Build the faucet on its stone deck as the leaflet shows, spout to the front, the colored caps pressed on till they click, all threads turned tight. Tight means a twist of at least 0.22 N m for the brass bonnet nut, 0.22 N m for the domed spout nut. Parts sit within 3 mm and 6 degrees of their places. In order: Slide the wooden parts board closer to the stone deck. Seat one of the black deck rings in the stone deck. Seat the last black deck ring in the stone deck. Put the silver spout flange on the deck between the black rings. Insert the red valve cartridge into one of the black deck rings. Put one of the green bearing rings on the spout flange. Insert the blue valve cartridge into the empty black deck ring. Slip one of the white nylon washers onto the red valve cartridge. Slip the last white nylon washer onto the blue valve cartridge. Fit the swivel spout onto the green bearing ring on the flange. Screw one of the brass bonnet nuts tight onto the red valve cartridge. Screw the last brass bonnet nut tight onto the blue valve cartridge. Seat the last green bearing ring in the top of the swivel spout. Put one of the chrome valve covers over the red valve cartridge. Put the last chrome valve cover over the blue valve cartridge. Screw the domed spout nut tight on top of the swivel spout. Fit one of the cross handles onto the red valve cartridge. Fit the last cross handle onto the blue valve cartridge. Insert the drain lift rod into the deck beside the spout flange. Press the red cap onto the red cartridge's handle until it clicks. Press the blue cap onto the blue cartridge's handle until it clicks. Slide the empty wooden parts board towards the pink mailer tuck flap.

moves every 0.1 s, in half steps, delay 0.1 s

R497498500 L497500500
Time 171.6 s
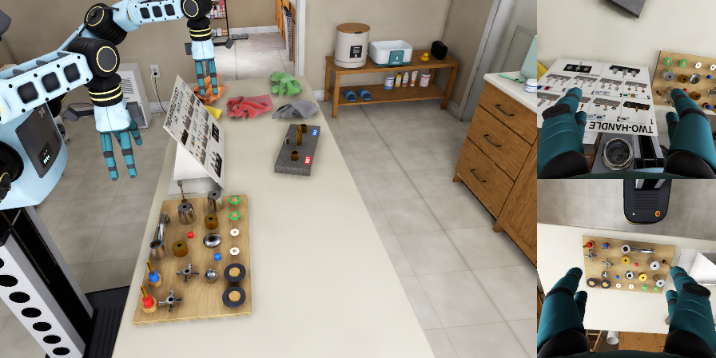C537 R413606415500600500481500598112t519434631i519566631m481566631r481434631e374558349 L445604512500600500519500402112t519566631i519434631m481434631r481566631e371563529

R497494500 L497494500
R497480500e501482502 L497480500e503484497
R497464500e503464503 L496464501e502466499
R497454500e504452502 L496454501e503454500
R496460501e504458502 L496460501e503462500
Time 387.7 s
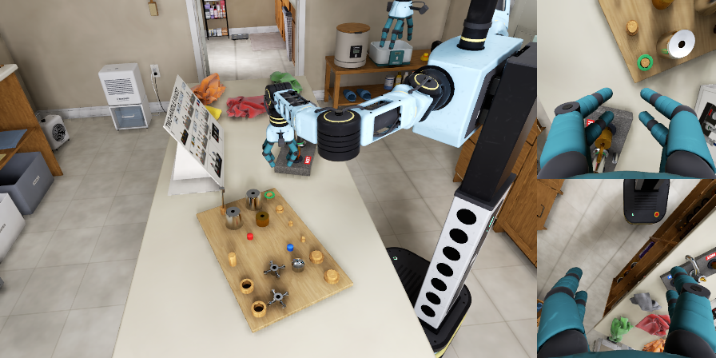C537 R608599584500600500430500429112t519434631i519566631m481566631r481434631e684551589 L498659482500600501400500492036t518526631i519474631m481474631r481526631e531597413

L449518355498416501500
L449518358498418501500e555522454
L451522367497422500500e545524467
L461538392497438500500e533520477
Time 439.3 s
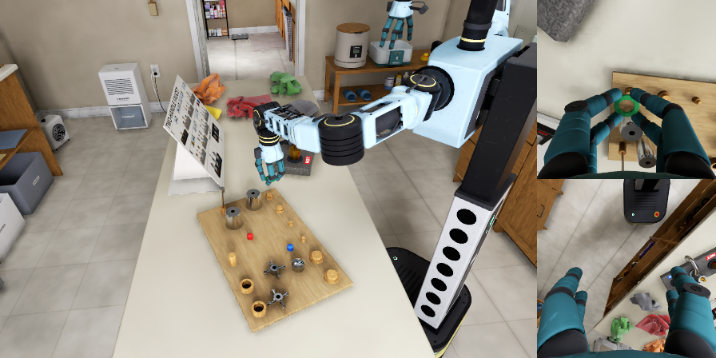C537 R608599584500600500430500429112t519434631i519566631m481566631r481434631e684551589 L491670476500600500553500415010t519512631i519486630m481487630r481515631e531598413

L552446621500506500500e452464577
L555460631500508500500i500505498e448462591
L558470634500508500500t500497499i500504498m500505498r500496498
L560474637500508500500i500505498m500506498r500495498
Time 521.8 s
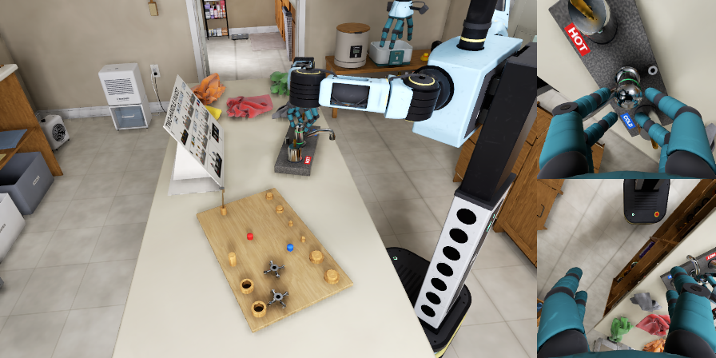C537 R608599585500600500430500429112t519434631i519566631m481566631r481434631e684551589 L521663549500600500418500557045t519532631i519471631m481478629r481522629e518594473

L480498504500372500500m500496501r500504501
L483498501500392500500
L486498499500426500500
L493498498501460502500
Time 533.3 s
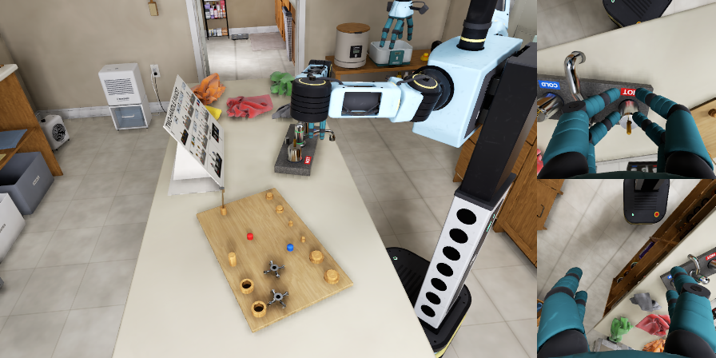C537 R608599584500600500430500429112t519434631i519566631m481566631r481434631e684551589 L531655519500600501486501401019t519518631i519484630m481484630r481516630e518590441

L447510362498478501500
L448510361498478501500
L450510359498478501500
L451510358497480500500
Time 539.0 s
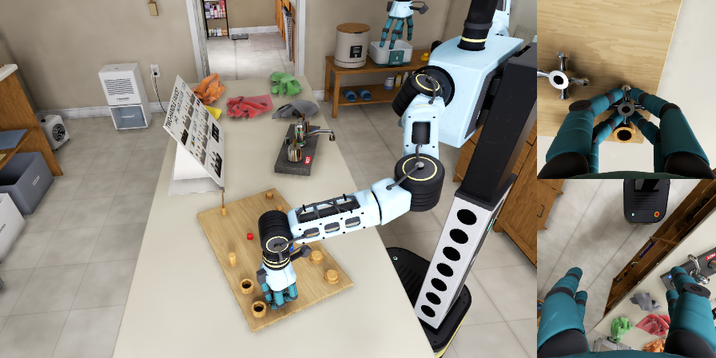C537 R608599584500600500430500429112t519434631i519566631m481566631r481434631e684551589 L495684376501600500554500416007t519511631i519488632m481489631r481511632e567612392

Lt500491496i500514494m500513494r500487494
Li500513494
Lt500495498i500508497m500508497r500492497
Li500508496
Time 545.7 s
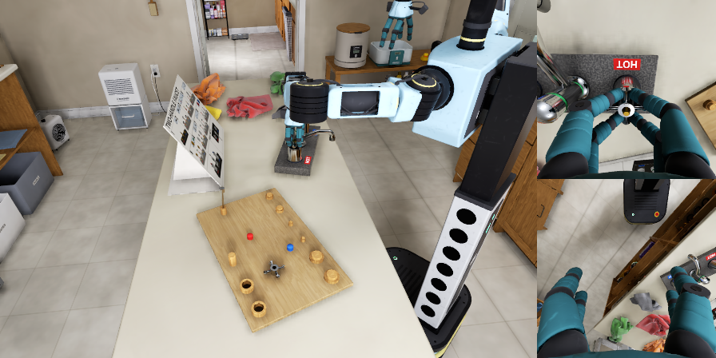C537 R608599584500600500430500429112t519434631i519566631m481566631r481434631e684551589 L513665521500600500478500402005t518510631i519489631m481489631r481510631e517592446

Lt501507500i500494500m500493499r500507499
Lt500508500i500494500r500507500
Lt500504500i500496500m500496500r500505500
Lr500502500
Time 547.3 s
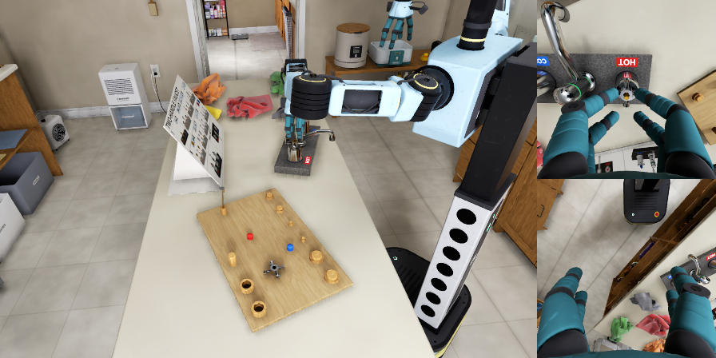C537 R608599584500600500430500429112t519434631i519566631m481566631r481434631e684551589 L513654521500600500478500402020t519518631i519482631m481482631r481518631e518588445

L487508409500488500500
L482510382500484500500
L479512363500482500500
L478512356500480500500
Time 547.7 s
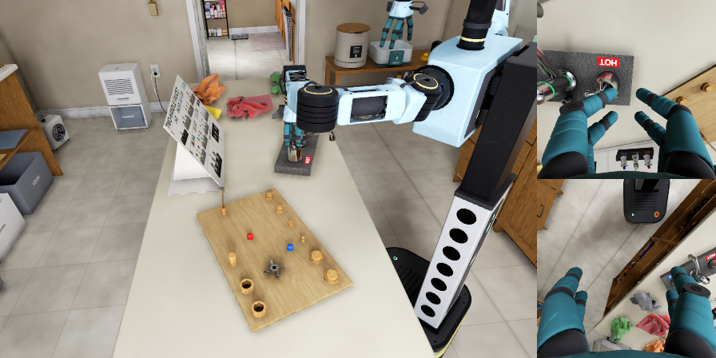C537 R608599584500600500430500429112t519434631i519566631m481566631r481434631e684551589 L511655507500600500484500401024t519520631i519480631m481480631r481520631e520590434

L478514356500480500500
L478514356497480500500
L477514355497480500500
L479512353497480500500e593540409
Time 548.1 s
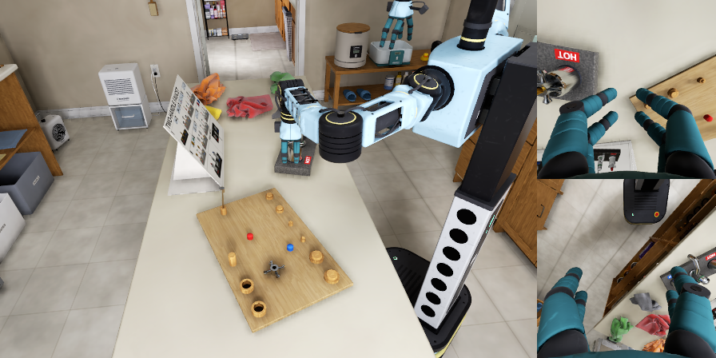C537 R608599584500600500430500429112t519434631i519566631m481566631r481434631e684551589 L507657487500600501493501400024t519520631i519480631m481480631r481520631e531597414

L479512353497480500500e597540419
L479512353497480500500e595540433
L479514353497480500500
L477514352497480500500
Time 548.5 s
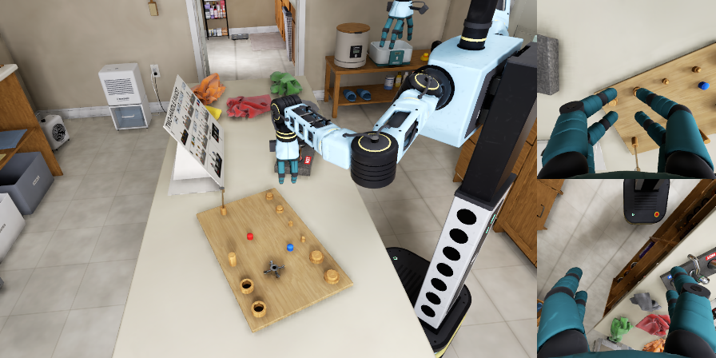C537 R608599584500600500430500429112t519434631i519566631m481566631r481434631e684550589 L503660461500600501506501400024t519520631i519480631m481480631r481520631e546603400

L477514352498480501500
L476512353498480501500e574516470
L477512352497480500500e566514476
L477512352497480500500e554514483
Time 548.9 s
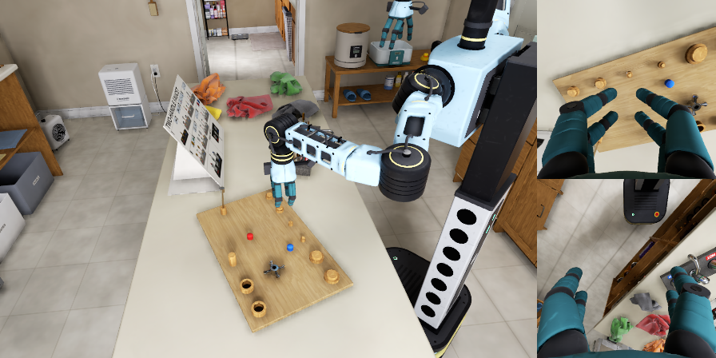C537 R608599584500600500430500429112t519434631i519566631m481566631r481434631e684550589 L499662439500600501516501401024t519520631i519480631m481480631r481520631e560606393

L477512352497480500500
L479514353498480501500
L478514356498480501500
L481518365498482501500
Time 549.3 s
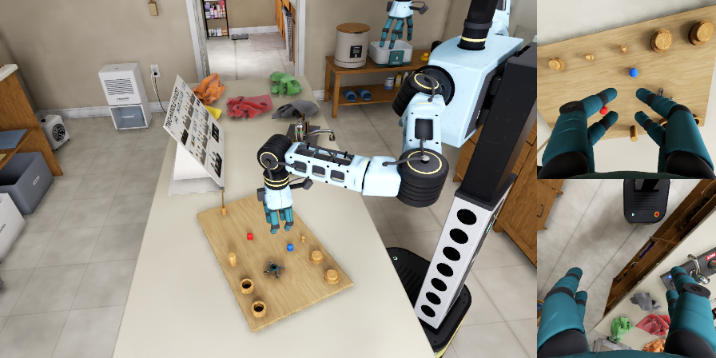C537 R608599584500600500430500429112t519434631i519566631m481566631r481434631e684551589 L496664416500600501527501404024t519520631i519480631m481480631r481520631e567608391

L482534392498486501500e503506500
L488548424497490500500
L494548458
L499536480
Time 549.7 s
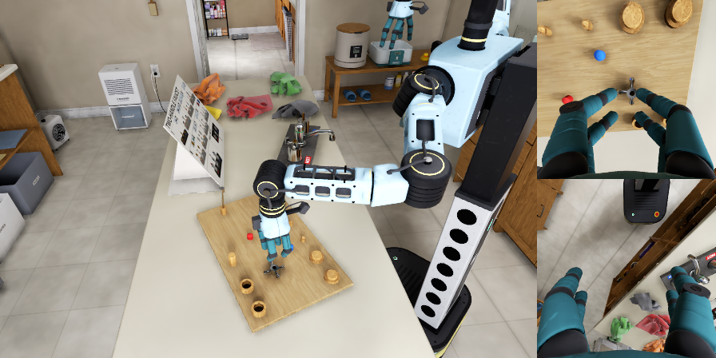C537 R608599584500600500430500429112t519434631i519566631m481566631r481434631e684551589 L493670399501600501534501406024t519520631i519480631m481480631r481520631e569609391

L499522493
hold
L502504499
hold
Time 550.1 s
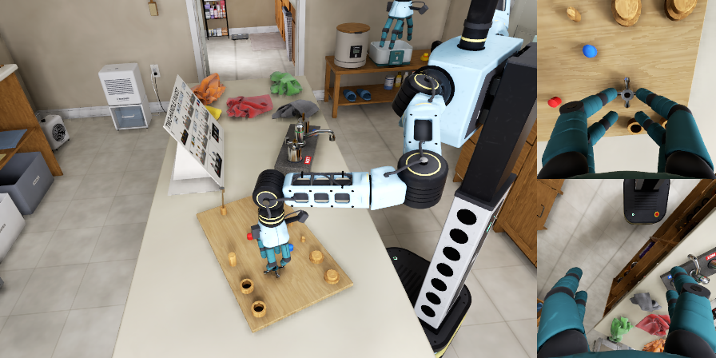C537 R608599584500600500430500429112t519434631i519566631m481566631r481434631e684551589 L492674398501600500535500406024t519520631i519480631m481480631r481520631e568609391

hold
hold
L503512500
L504528499500502500500
L504542499
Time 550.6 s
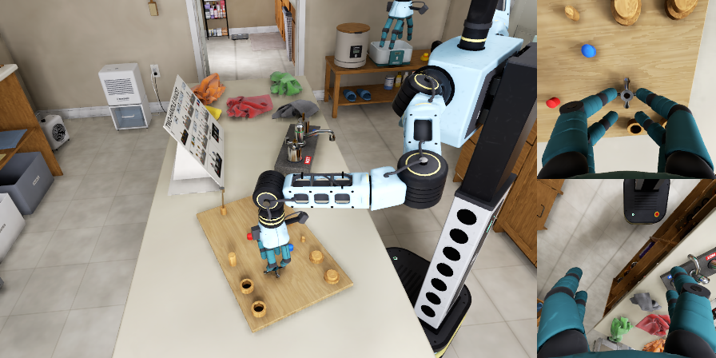C537 R608599584500600500430500429112t519434631i519566631m481566631r481434631e684551589 L493674397501600500535500406024t519520631i519480631m481480631r481520631e568609391

L502546499500502503500
L502542499
L503532500
L503520500
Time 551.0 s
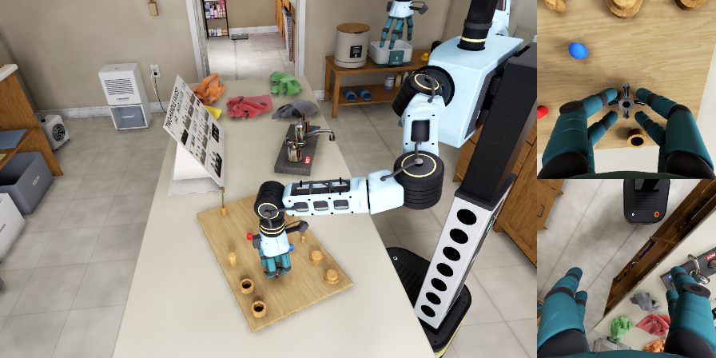C537 R608599584500600500430500429112t519434631i519566631m481566631r481434631e684551589 L492682397500600500534500406024t519520631i519480631m481480631r481520631e567610392

hold
L503502500
Lt500496500i500505500m500505500r500495500e501508502
hold
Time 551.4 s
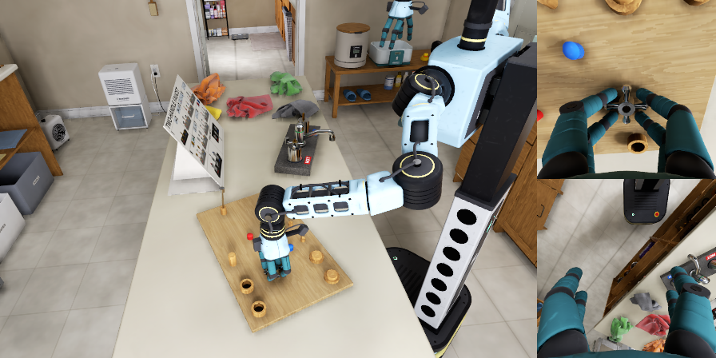C537 R608599584500600500430500429112t519434631i519566631m481566631r481434631e684551589 L493684397500600500534500406024t519520631i519480631m481480631r481520631e567610392

Lt500496500i500505500r500495500
Lt500496500i500505500m500505500r500495500
Lt500496500i500505500m500505500r500495500
Lt500496500i500505500r500495500
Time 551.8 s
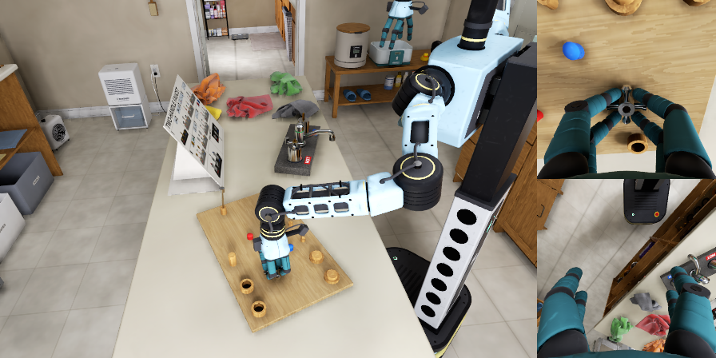C537 R608599584500600500430500429112t519434631i519566631m481566631r481434631e684550589 L493684397500600500534500406013t519514631i519486631m481486631r481514631e567611392

Lt500496500i500505500m500505500r500495500
Lt500496500i500505500m500501500r500499500
Lt500499500i500502499m500502499r500497499
Lt500497498i500507497m500507497r500492497
Lt500495497i500510495m500510495r500489495
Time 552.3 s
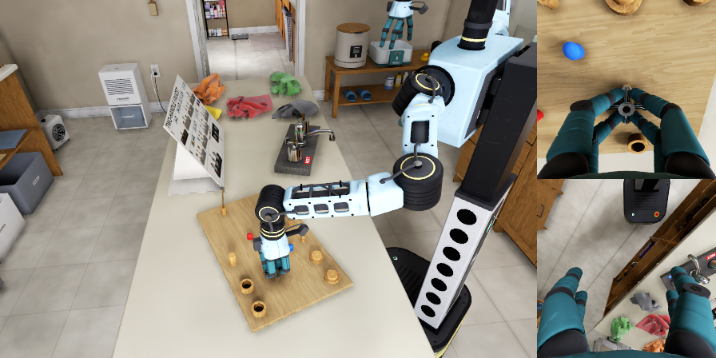C537 R608599584500600500430500429112t519434631i519566631m481566631r481434631e684550589 L493684397500600500534500406006t519511631i519489632m481488631r481511632e567611392

Li500509496m500509496r500490496
Lr500491496
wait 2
L503470503
L504444507500502500500
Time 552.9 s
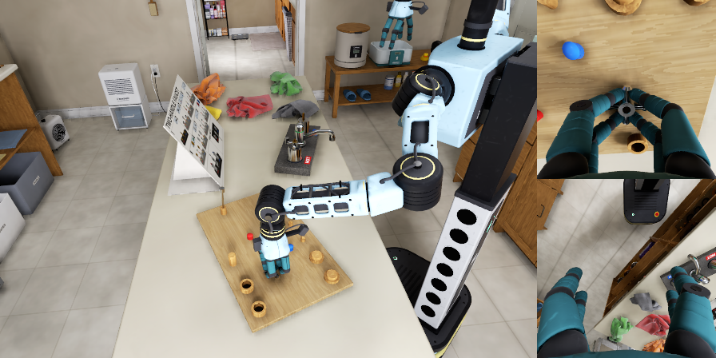C537 R608599584500600500430500429112t519434631i519566631m481566631r481434631e684550589 L493684397500600500534500406004t518511630i519490631m481489631r481510631e567611392

L508414525
L513400549500506500500e510486494
L518408584500508500500t500494498i500510495m500510496r500490495e503492497
L524428613500510500500i500511495m500511496r500488495
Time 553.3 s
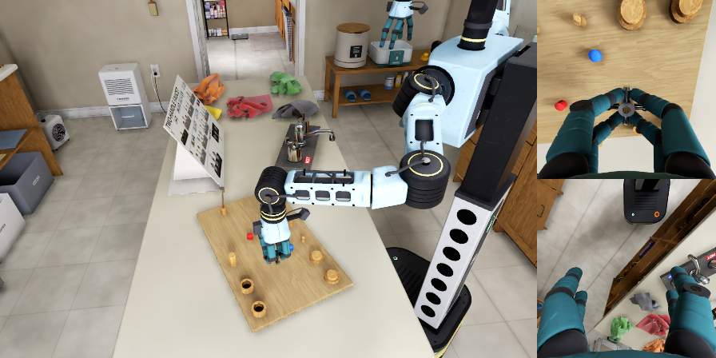C537 R608599584500600500430500429112t519434631i519566631m481566631r481434631e684551589 L493672402499600500532500405004t518511630i519490631m481489631r481510631e569609391

L528452633502512499500t500493497i500512494m500512495r500488494
L530468645502514499500i500511495
L531476649502514499500e459492511
L531480652502514499500r500488495e452498514
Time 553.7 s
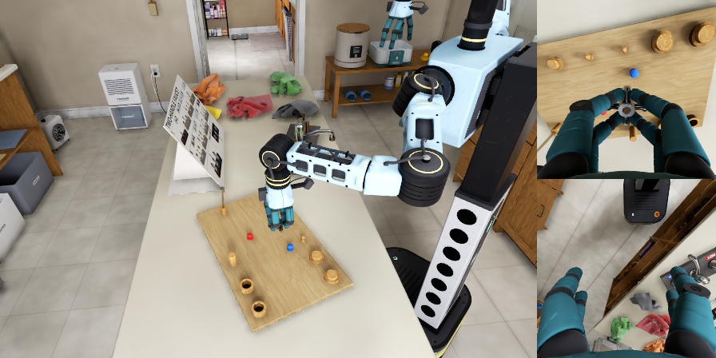C537 R608599584500600500430500429112t519434631i519566631m481566631r481434631e684551589 L497664422499600499526500403003t518510630i519491630m481490631r481509631e568608391

L532482653502514499500
L532482653502514499500
L532482650502516499500
L532482650502516499500
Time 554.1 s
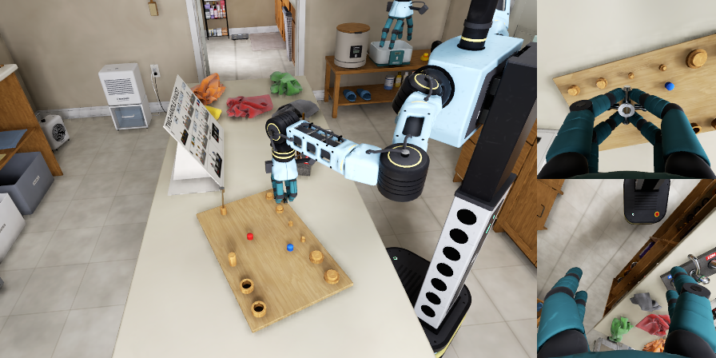C537 R608599584500600500430500429112t519434631i519566631m481566631r481434631e684550589 L501661446499600499518499402003t518510630i519491630m481490631r481510631e559606394

L534482652502514499500
L534482652502514499500
L534482652502514499500
L534482652503514500500
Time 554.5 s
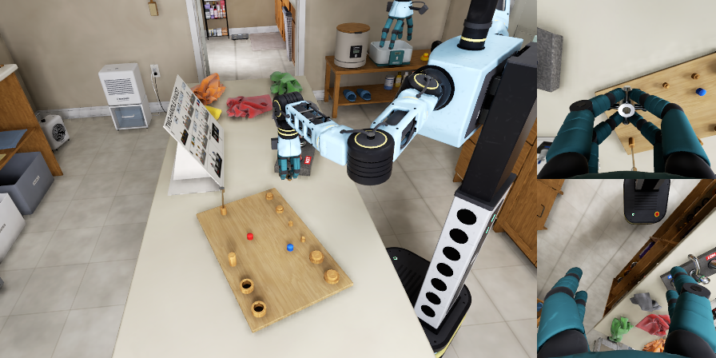C537 R608599584500600500430500429112t519434631i519566631m481566631r481434631e684550589 L505658469500600499511499401003t518510630i519491630m481490631r481510631e544602401

L534482652503514500500
L532482650503514500500
L532482650502514499500e422450628
L534482652502514499500
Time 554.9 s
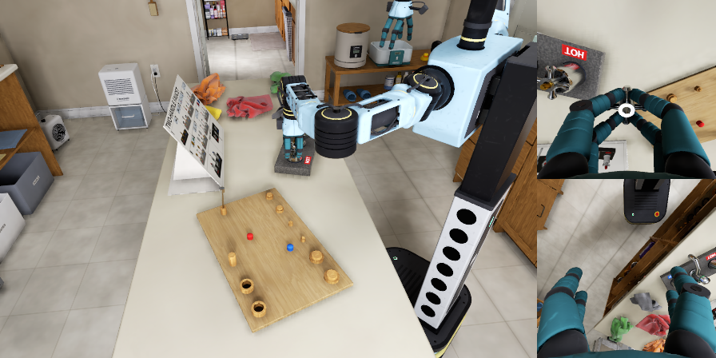C537 R608599584500600500430500429112t519434631i519566631m481566631r481434631e684550589 L510656493500600499503499400003t518510630i519491630m481490631r481510631e529595417

L531482652501514502500
L531482652501514502500
L531482652503514500500
L532482650503514500500
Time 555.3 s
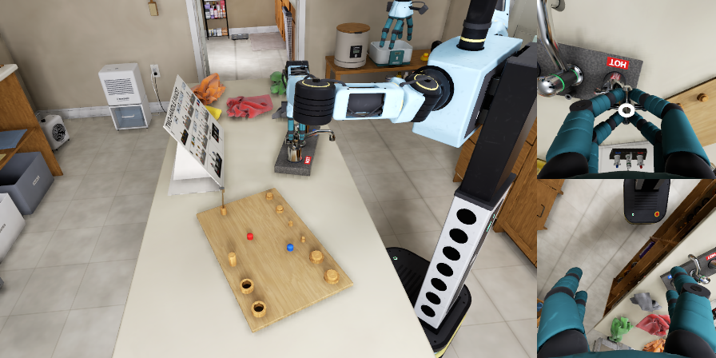C537 R608599584500600500430500429112t519434631i519566631m481566631r481434631e684551589 L514653517500600499495499400003t518510630i519491630m481490631r481510631e519588438

L532482650503514500500
L532482650503514500500e510484651
L532480653503514500500
L532482650503514500500
